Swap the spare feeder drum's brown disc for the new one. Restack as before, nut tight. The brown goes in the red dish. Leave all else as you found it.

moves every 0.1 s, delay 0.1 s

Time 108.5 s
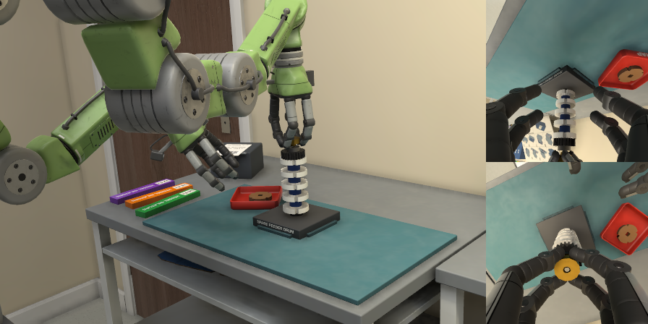C516 R520573543500600500469500595005t519490646i518511646m482508646r482493646e490534476 L485589544562579500499500600065t518540646i518460647m482460647r482540647e397567491

R499499498500558500500i501485494m501486494r501515493e501499500
R499499498501557500500i501485494m501486494r501515493e501500500
R499499498501558500500i501485494m501486494r501515493
R499499498500558500500i501485493m501486493r501515493
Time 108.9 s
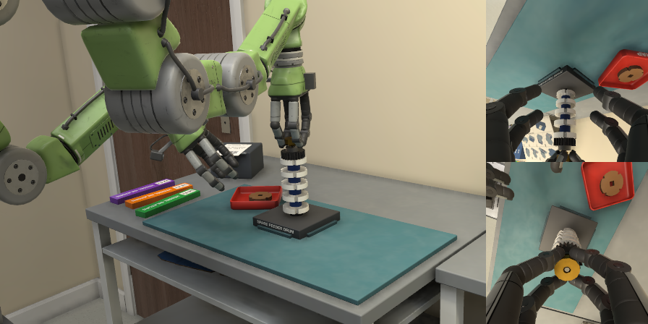C516 R520574543500600500550500587005t519490646i518511646m482508646r482493646e490534476 L485589544562579500499500600065t518540646i518460647m482460647r482540647e397567491

R499499498500554500500t498509496i501485493m501485493r501514493
R499499498500534500500i501485493m501485493r501514493
R499499498500513500500i502485493m502486493r502515493
Rt499508496i502487494m502488494r502512494
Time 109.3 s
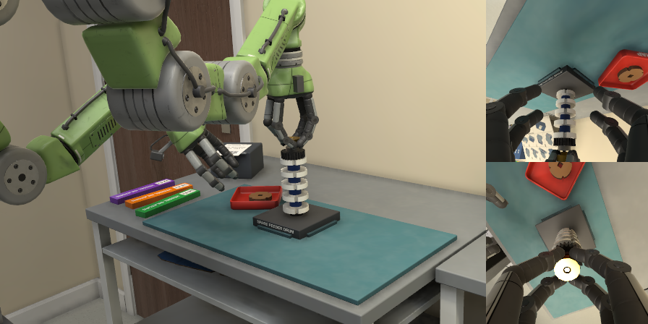C516 R520574543500600500594500534005t519490646i518511646m482508646r482493646e490537477 L485589544562579500499500600065t518540646i518460647m482460647r482540647e397567491

Rt499507497i502489495m502490495r502510495
Rt499505498i501492497m501493497r501507497
Rt500502499i500497499m500497499r500503499
Rt500499500i500499500m500500501r500499500
R499499499500499500500t500499500i500501500m500501500
R499499499500498500500t499498500i500501500m500501500r500498500
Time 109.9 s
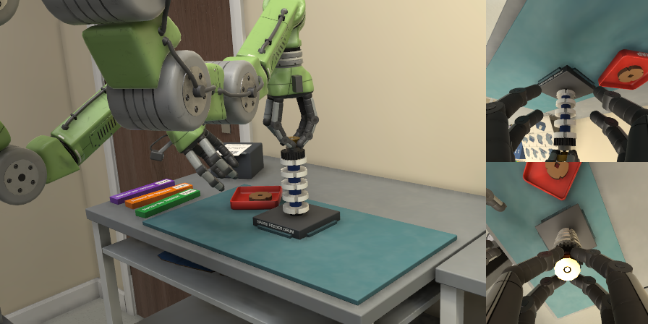C516 R520573543500600500595500532008t519489646i518513647m482510647r482491646e490537477 L485589544562579500499500600065t518540646i518460647m482460647r482540647e397567491

R499499498500497500500t499498500i500502500m500502500r500498500
R500499499500493500500t500494500i500505500m500506500r500493500
R500499499500475500500t500492500i500507499m500509499r500489499
R500499498500455500500t500493500i500508499m500509499r500488499
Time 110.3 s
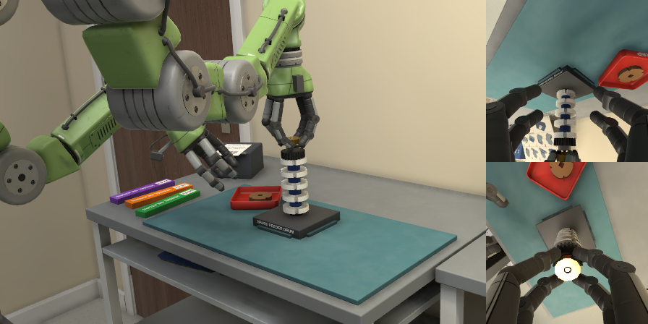C516 R520573543500600500591500541016t519484646i518516647m482514647r482487646e490536477 L485589544562579500499500600065t518540646i518460647m482460647r482540647e397567491

R499499498500445500500t500498500i500503500m500505500r500494500
R500499498500443500500i500500501m500501501r500499501e500488497 Le501501501
R500499499500443501500
R500500499500443501500
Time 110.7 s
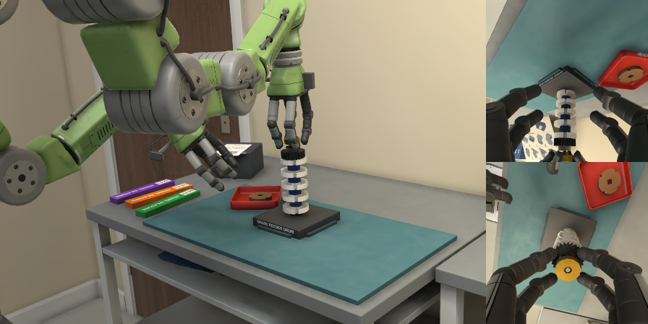C516 R520573543500600500526500597024t519480646i518521647m482520647r482479647e489532475 L485588544562579500499500600065t518540646i518460647m482460647r482540647e397567491

R499500499500443500500i500499500r500501500
R499499499500443500500
R499499499500443500500
R500499498500443500500
